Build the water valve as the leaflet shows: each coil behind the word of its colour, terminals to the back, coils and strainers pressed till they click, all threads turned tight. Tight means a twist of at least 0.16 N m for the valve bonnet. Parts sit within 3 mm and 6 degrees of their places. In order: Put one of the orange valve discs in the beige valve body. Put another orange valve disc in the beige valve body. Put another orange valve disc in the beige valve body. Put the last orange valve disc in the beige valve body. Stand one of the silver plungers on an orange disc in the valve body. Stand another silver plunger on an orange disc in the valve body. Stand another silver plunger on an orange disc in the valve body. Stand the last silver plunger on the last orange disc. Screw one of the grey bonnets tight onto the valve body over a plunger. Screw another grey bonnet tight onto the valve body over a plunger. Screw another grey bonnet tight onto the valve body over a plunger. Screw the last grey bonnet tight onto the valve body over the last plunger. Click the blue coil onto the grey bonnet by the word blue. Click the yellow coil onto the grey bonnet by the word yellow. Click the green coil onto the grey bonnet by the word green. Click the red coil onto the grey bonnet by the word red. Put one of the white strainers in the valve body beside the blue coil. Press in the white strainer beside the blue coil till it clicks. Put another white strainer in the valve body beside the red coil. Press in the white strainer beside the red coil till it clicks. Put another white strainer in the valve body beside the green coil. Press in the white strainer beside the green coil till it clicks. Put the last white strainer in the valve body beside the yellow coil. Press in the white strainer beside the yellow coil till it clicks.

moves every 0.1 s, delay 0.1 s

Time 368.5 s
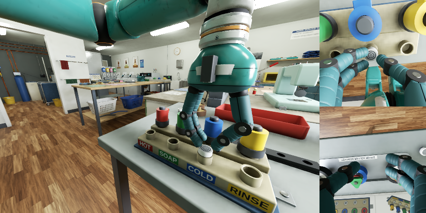C516 R610511215500600500422500562040t500471646i512528647m488528646e594439144 L521526292500600500570500429009t500513646i512486647m488487647e460467336

Lt500494500i500505500m500506500
Li500505500m500505500
L500502500i500505500
L500504500t500496498i500503499m500504498
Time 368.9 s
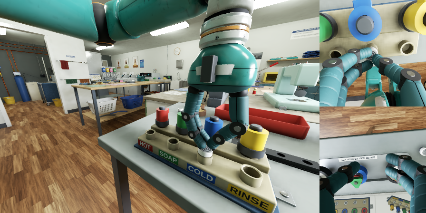C516 R610511215500600500422500562040t500471646i512528647m488528646e594439144 L521526292500600500570500429000t500507646i512491647m488494647e460467336

L500505500t500490495i500507497m500509496
L500505500t500484492i500511495m500513494
L500506500t500475484i500519490m500521489
L500508500t500478486i500516491m500518490
